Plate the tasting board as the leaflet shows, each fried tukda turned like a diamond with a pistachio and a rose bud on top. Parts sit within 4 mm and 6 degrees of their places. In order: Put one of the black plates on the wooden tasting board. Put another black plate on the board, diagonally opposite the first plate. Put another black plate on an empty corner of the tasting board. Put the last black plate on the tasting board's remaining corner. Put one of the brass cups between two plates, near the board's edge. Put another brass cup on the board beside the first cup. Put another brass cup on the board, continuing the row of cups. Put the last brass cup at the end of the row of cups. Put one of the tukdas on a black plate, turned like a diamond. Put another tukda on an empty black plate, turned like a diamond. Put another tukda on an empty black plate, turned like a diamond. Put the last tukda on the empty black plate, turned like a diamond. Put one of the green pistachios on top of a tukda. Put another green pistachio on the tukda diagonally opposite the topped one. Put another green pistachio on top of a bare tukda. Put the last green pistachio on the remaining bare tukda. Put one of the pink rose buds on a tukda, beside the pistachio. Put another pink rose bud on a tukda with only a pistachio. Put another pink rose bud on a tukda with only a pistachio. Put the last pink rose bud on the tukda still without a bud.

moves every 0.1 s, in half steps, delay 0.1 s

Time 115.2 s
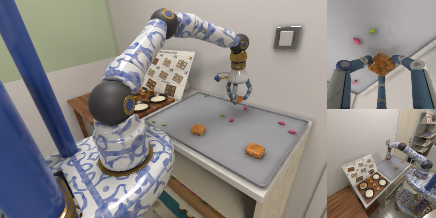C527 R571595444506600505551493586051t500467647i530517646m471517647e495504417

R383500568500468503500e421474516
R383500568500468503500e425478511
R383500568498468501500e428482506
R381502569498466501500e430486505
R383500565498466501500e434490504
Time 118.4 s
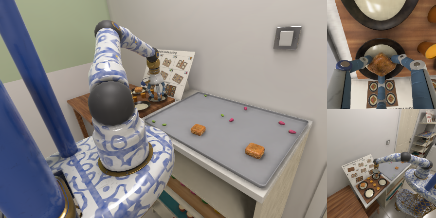C527 R481605496500600507481493598051t500467647i530517646m472516646e449508425

Rt500499500i501501500m499500500
Rt500498500i501501500m499501500
Rt500497500i502501500m498501500
Rt500497500i503501500m497501500
Rt500493500i506503500m494503500
Ri504503500
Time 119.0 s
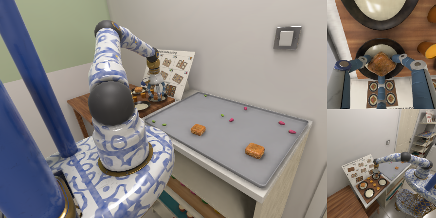C527 R481605496500600507481493598057t500463647i533518647m469518646e449508425

Rt500495500
Rt500497500i501501500
hold
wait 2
R500486500t500498500i501501500m498501501
R502472496m498501500
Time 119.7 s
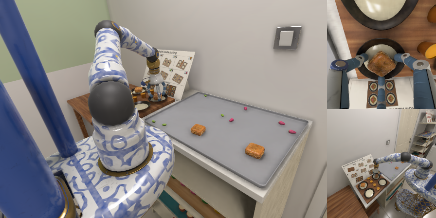C527 R481605496500600507481493598068t500457647i536521647m464520646e449508425

R510456484t500499500m499501500
R521450468500502500500t500501500
R543456438500506500500e501446469
R562470410498510501500
R572484397498512501500
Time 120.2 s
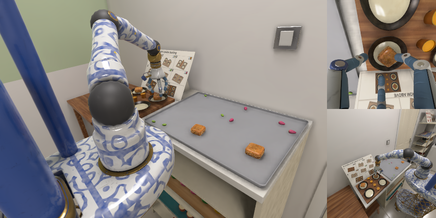C527 R487594487500600508484492598070t500457647i537521647m463522647e449495418

R576492394496514501500
R575498392496516501500e525460470
R575500392496518501500e524466473
R575500392496520501500e531470475
R576500394496522501500e535474477
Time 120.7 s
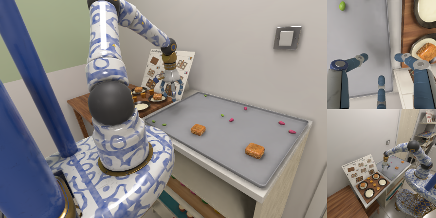C527 R506593459500600507498493600070t500457647i537521647m463522647e457484409

R576500394496522501500e538478477
R577500391496522501500e541482481
R575500392496522501500e543486484
R576500394496522501500e544490485
R575500395497522500500e547494486
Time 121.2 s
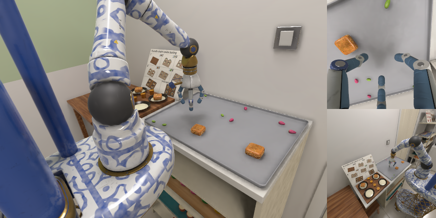C527 R526593430500600505518496598070t500457647i537521647m463522647e469479403

R575500392496522498500
R575500392494520499500
R574500393496520501500
R575500395497520500500e561510490
R574500393497518500500e564514490
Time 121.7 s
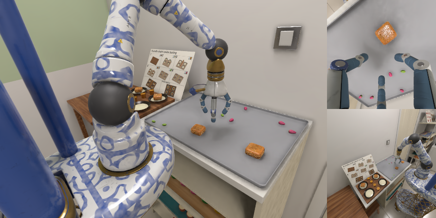C527 R546593402500600502536498593070t500457647i537521647m463522647e485479399

R572506394497516500500e570518488
R573512396497514500500e576524483
R566522407497510500500e575528482
R555530421499508498500e569530484
R536534446499506498500
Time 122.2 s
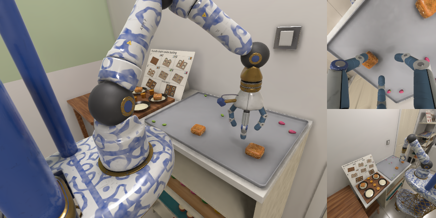C527 R564596376499600501548500588070t500457647i537521647m463522647e504486395

R522532470499504498500
R508520488
hold
hold
hold
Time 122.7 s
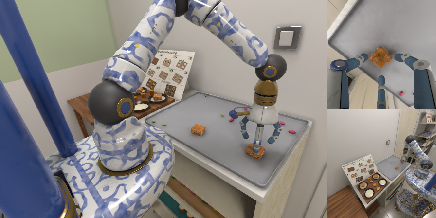C527 R568602370500600500550500587070t500457647i537521647m463522647e509489394

R510498490
R521498475
R538498455
R551498439
R563498425499500498500e554530465
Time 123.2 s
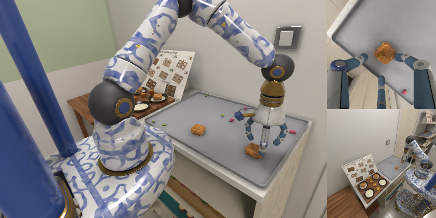C527 R574602363500600500550500587070t500457647i537521647m463522647e516491389

R566498422e554534462
R553498438e543528464
R538500455e529518472
R518500478e514508486
Re503500498
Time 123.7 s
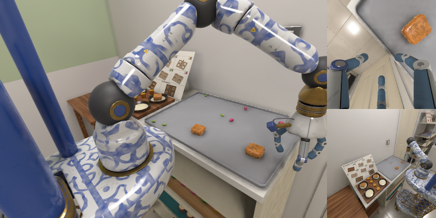C527 R588601347500600500550500587070t500457647i537521647m463522647e526498381

hold
hold
hold
B500505500
B500515500
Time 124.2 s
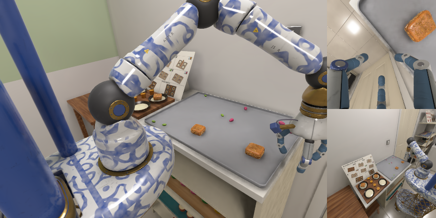C527 R588602347500600500550500587070t500457647i537521647m463522647e526498382

B500527500
R497498502 B500537500
B501544500
B501549500
B500552501
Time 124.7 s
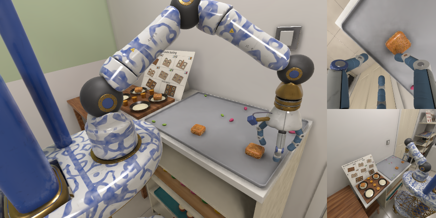C527 R575602363500600500550500587070t500457647i537521647m463522647e513498397

B500552501
B501551500
B501545500
B500537500
B500528500
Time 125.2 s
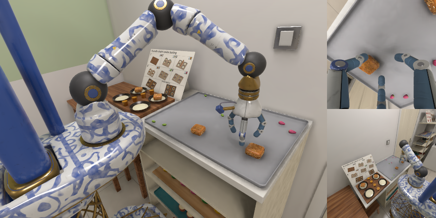C527 R558601382500600500550500587070t500457647i537521647m463522647e497498416

B500517500
hold
hold
hold
hold
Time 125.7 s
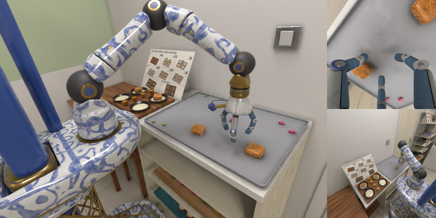C527 R556601385500600500550500587070t500457647i537521647m463522647e494498419

hold
hold
R512494486
R525488467
R541492445
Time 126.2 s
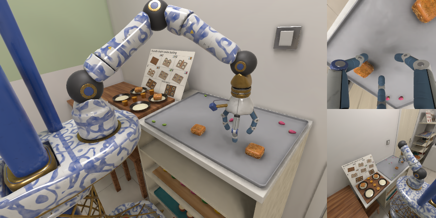C527 R558600382500600500550500587070t500457647i537521647m463522647e496499417

R552498433
R547506440
R534512456
R515510478
hold
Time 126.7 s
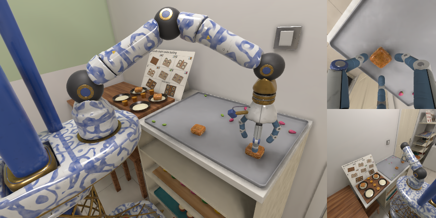C527 R568602369499600500549500587070t500457647i537521647m463522647e504506407

hold
hold
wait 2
R500498503
Re501504507
hold
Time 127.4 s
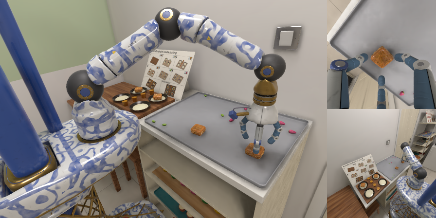C527 R568602369500600500550500587070t500457647i537521647m463522647e504506407

R500500500
hold
R500502500
R500510500
R500522500500498500500
R500532500
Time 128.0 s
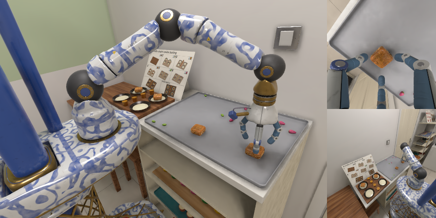C527 R568603369500600500549500587070t500457647i537521647m463522647e504507407

R500536500
R500530500
R500520500
hold
hold
